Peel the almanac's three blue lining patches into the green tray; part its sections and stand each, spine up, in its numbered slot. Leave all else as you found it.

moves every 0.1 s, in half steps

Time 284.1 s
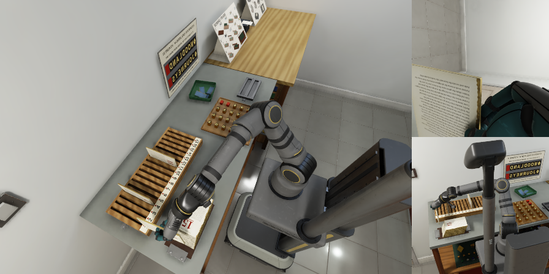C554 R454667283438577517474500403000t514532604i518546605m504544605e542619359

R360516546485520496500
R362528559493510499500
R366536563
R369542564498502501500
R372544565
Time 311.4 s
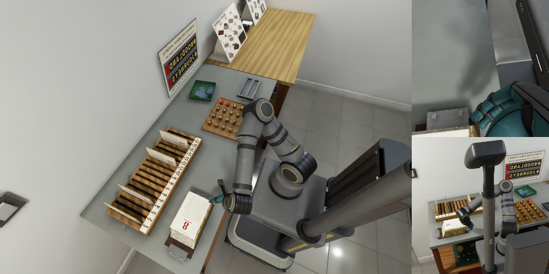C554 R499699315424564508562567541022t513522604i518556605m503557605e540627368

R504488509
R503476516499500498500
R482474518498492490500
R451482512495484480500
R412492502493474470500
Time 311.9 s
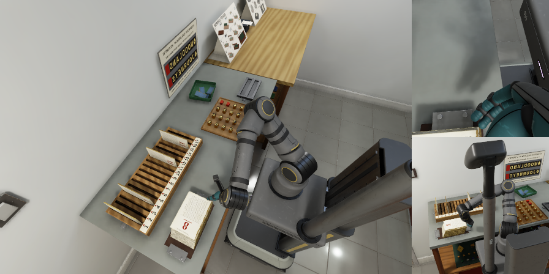C554 R496696317428569504564564543022t513522604i518556605m503557605e541628371

R384498493490468465500e447550492
R368500487488462461500e433560474
R362502484487460459500e424564456
R361506482487460459500e420564434
R365512477487460459500e420568414
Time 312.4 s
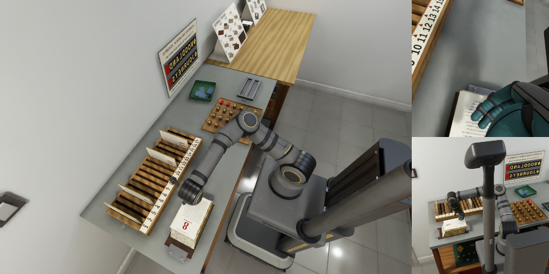C554 R471697313452586482567549555022t513522604i518556605m503557605e529639366

R387516481490466465500
R414518483493472472500
R447518487496480482500
R475516490497488488500
R499512489
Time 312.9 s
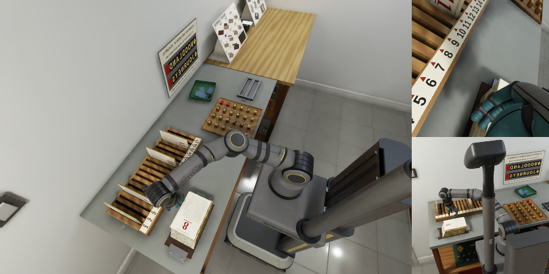C554 R457701309471591472565540564022t513522604i518556605m503557605e518649351

R519506489
R533502486
R542498482
R546498480
R548498480
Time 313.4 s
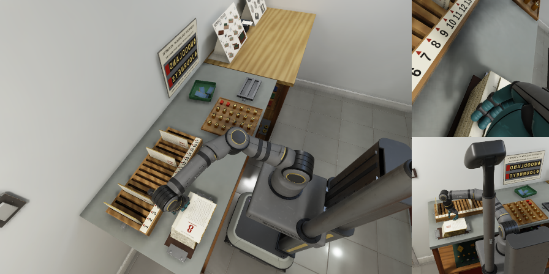C554 R464701306471591472565540564022t513522604i518556605m503556605e519648353

R540490486497500504500
R536480492494502507500
R552468493483508521500
R579462489473516533500e558468594
R606464485467520542500e577466612
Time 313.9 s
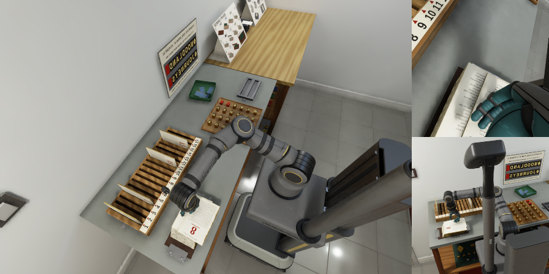C554 R474696303459584465562554557022t513522604i518556605m503556605e525643362

R619472481461522545500e587474609
R624482477461522545500e590478597
R622490473461520545500e584484580
R607496474469516537500
R585500478476512529500
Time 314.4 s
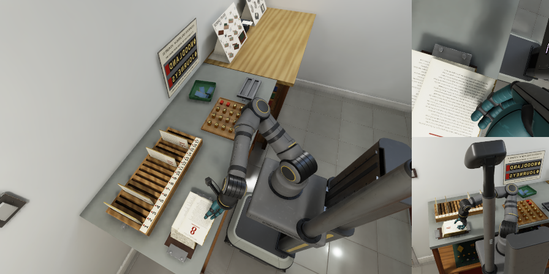C554 R496692298431558456547582533022t513522604i518556605m503556605e541638380

R550502485484506517500
R525502492
hold
hold
hold
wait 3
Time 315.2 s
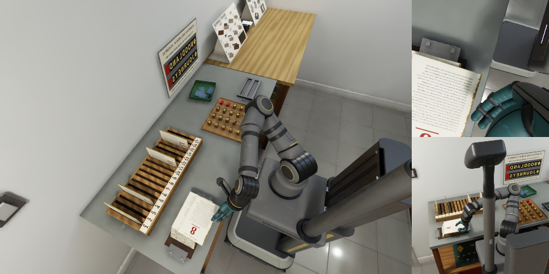C554 R501692296427551454544586527022t513522604i518556605m503556605e545638383

R498498501
R498498501500502500500
hold
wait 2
R511522490500504500500
R522544481500508500500
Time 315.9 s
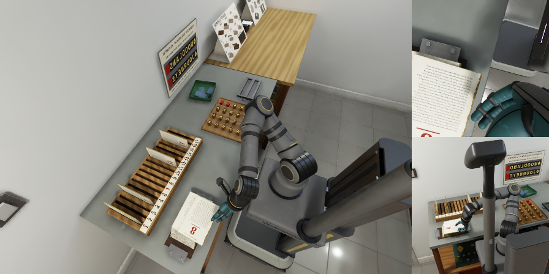C554 R501693296427551455544586527022t513522604i518556605m503556605e544637382

R521564479
R510566489
R487552506
R469534519
R458516524
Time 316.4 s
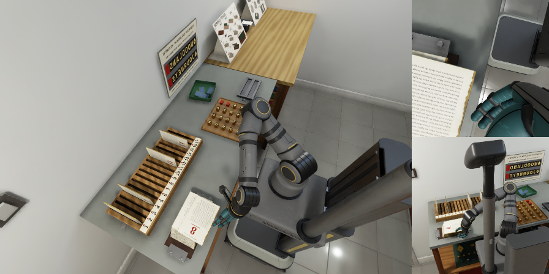C554 R501704294426551457545586525022t513522604i518556605m503556605e541636378

R457506525t499502500i500498500m500498500
R468496517t499504500i500496500m500495500
R483492510t500504500
Rt500504500i500496500m500495500
Rt500504500i500496500m500495500
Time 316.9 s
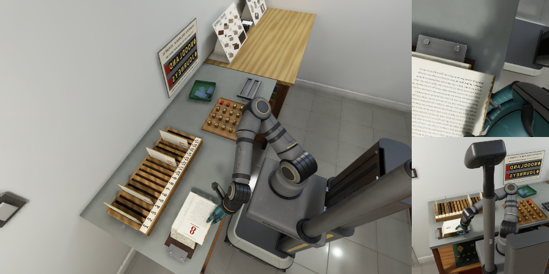C554 R496704297426551457545586525014t513526604i518553605m503552605e542637380

Rt500504500i500496500m500495500
Rt500504500i500496500m500495500
Rt500504500i500495500m500495500
Rt500499500i500501500m500495500
R501488502496506497500t500503499i500499499m500499499
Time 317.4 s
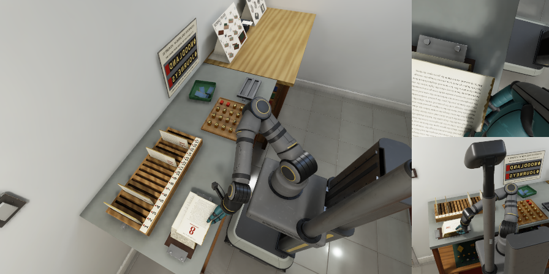C554 R496704297426551457545586525006t513528605i518548605m503545606e542637380

R499468503489516496500t501509497i499496498m500499498e508508512
R496442502476532491500t501515495i499492497m500498498
R493422503464546488500m500496498
R488412508455558484500t501511496i500493498
R485414510450566484500t500506498i500495499m500497499
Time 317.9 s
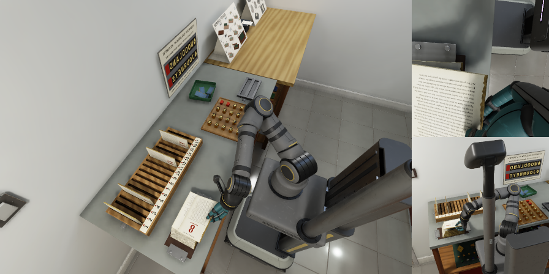C554 R495693298420550466553585501001t513533604i517547605m503545605e545638384

R482422513449568482500
R481432516449568482500t500508497i499494498
R479440521449568482500t501510496
R479448525448568483500t501511496i500494497m501497498
R479454530448568483500i500493497m501496498
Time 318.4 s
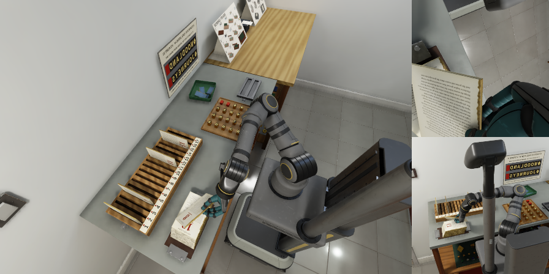C554 R491680302415552488550569447000t513532604i517546605m503545605e551639388

R480460534448568483500e541512525
R482464537448568483500t500511496e542512524
R482468542449568482500
R481472549449568482500
R479476554449568482500
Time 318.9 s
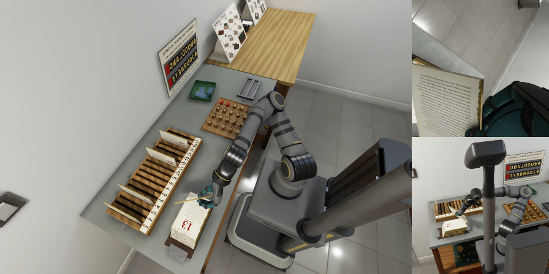C554 R487673310421562507522538410000t513532604i518546604m504544604e560641393

R472478562448568483500
R462482569448568483500
R441486577452564483500
R417490581458556487500
R393498582469542490500
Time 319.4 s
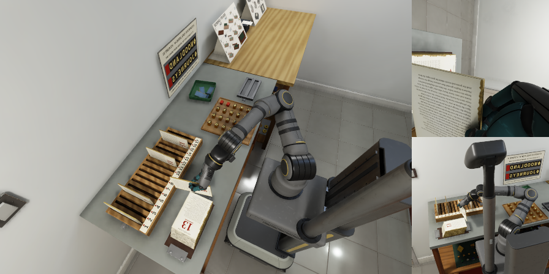C554 R479670323435575516481504402000t513532604i518546604m504545605e568641395

R377508576480528494500
R370516571e428532492
R368524567e417542488
R369528564500502500500e414546483
R368532562500502500500e410546474
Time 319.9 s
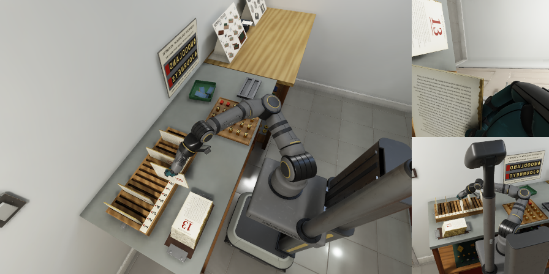C554 R454673338440578517469496405000t513532604i518546604m504545605e555647394

R378532556e415546470
R394532548
R416526538
R439518526
R461510516
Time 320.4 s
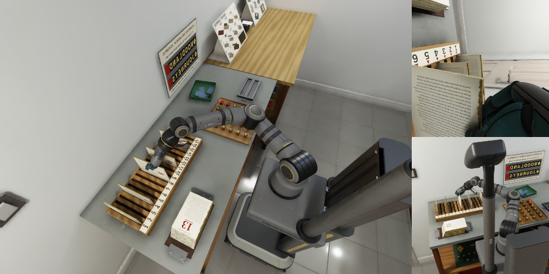C554 R433679347440579517468496405000t513532604i518546604m504545605e541655388

R479504508
R493502503
hold
hold
hold
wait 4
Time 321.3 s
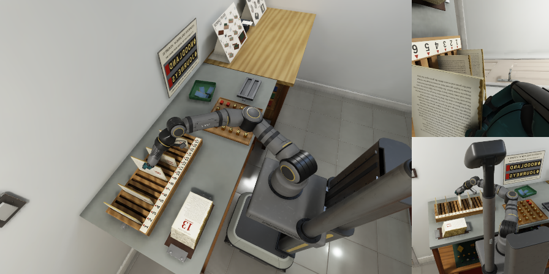C554 R431680348440578517468496405000t513532604i518546604m504545605e539656387

R499500503505498496500
R497502504507498492500
R495508504507498492500
R495512503
R494522505
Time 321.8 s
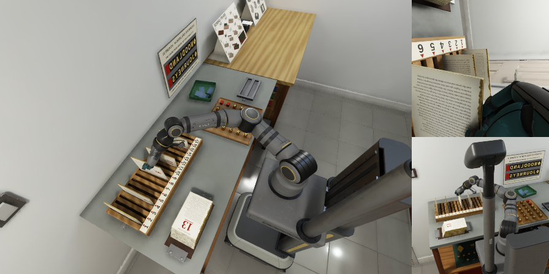C554 R430681349443580519469501405000t513532604i518546604m504545605e537655385

R492530506
R492532506502500504500
R493530503504500509500
R502528499506500513500
R509532496507500514500t499509497i500494498m500497499
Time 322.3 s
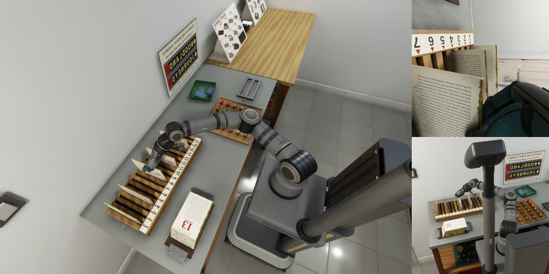C554 R429688349439577521469501405000t513532604i518546604m504545605e537658386

R517540494507500514500t499507498i500496498m500498499
R521544492508500516500
R517534494i499496499
R510518498503498507500
R504506498
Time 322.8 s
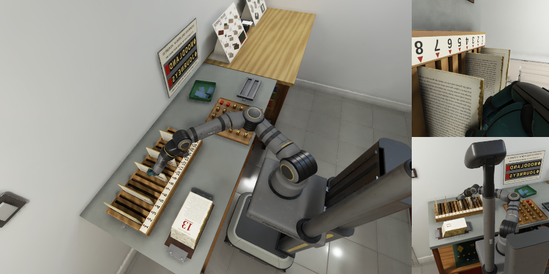C554 R431694348433571524469503405001t512532604i517546605m504545605e542659389

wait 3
R503498501t500504499i500497499m500498500
Rt501500500i500499500m500499500
R504496500t500499500i500501500m500501500
R504494498t500499500i500502500m500502500
R507484497t499498500i500503500m500503500
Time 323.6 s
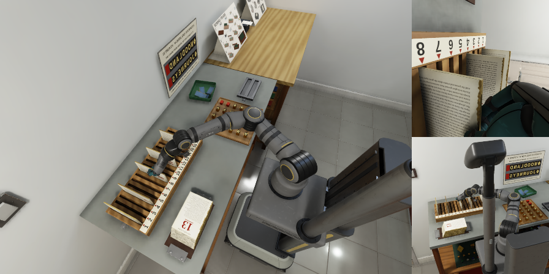C554 R432694348433570524469503405004t513530604i517547605m504546605e542659390

R513474494501498502500t500501500i500499500m500500499
R535458486509486500500t500496500i500505500m500506500
R559450474520472500500t500493500i500508500m500509500
R587452463533454500500
R603462456543442497500e537484518
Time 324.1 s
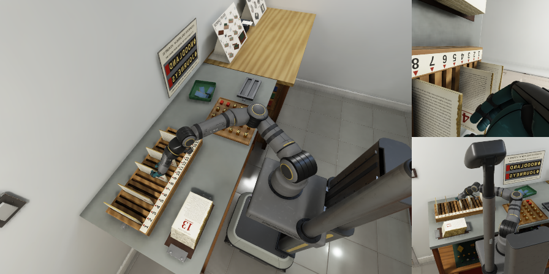C554 R439686344430568521481511402018t512524604i518555605m504554605e546655392

R611474454548434499500e534486515
R613484453552430498500m500501500e530486512
R611494454552428498500
R611500454552428498500
R609506455551428496500
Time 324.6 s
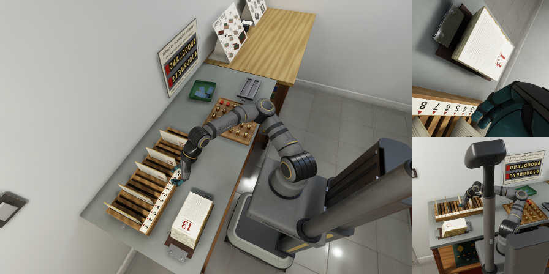C554 R461683335423563510525544414021t513523604i518556605m504557605e553652394

R607510456551428496500
R606514457551428496500
R606520457551428496500
R604526457552428498500e498480492
R602532458552428498500
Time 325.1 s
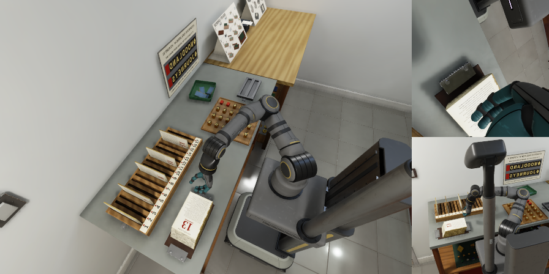C554 R482686325423564494559567455021t513523604i518556605m504557605e555646393

R596544459552428498500
R588554461549432497500
R567562468540444496500
R542562476530458497500
R518552487517474499500
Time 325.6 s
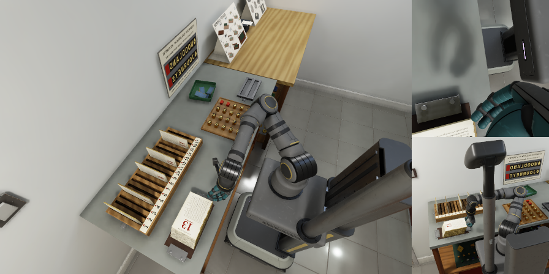C554 R498696317429568483569573506021t513523604i518556605m504557605e551642389

R503538492
R498522496
R497510499502500499500
hold
hold
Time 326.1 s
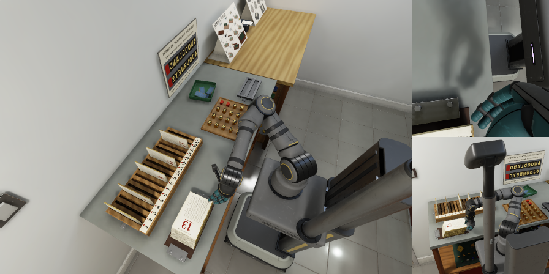C554 R499702316431570482568572513021t513523604i518556605m504557605e548642388

R501498502500500500500
hold
R496500502497500499500
R489502501493500499500
R482504500
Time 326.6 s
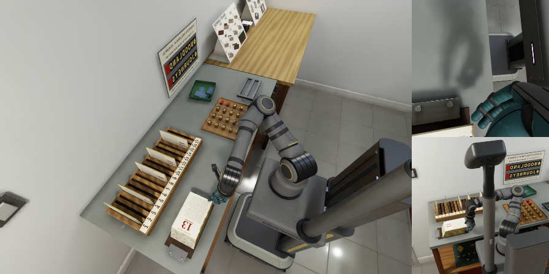C554 R498702316431570481569572512021t513523604i518556605m504557605e548642388

R481504498
R484502494503500501500
R488500493512500503500e474488477
R490498489523500507500
R490498489530500508500
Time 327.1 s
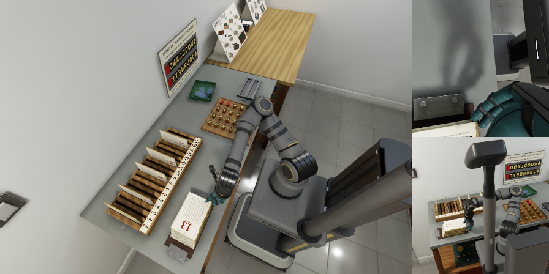C554 R496702315430570483568572515022t513523604i518557605m504557605e545641386

R494498487536500510500
R496500486541500512500m500500501
R498500486545500512500
R498502486550500512500i500497500
R503500488545500512500i500496499
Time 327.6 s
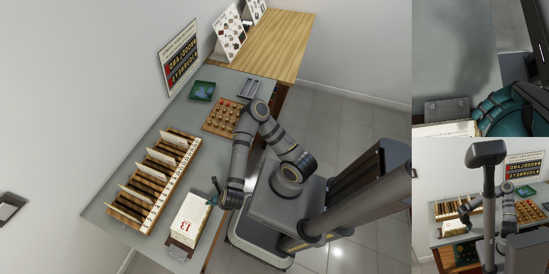C554 R496702313426567503564569535022t512522604i518559606m504555605e537632371

R512500492536500510500i499495499m500502501
R518496500518500505500
R523490511498500501500i500499500m499503501
R518486516488500497500i500501500m500501500
hold
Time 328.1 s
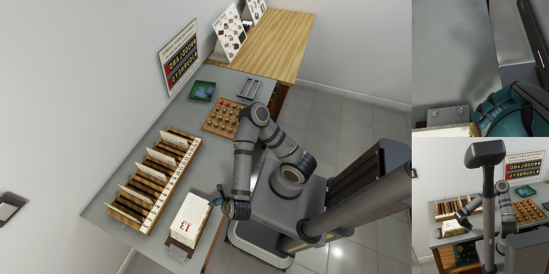C554 R499701313424564510561566543021t512522604i518555605m503557606e536628366

R503494507493500499500
R501498502
hold
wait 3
R499502503
Re496508502
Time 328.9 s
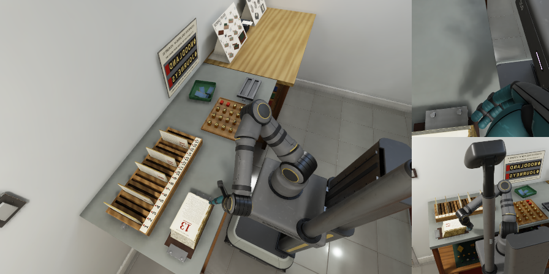C554 R499700314424565508562567541022t512522604i517556605m504557605e538628368

hold
hold
hold
R504486509
R503474516499498498500
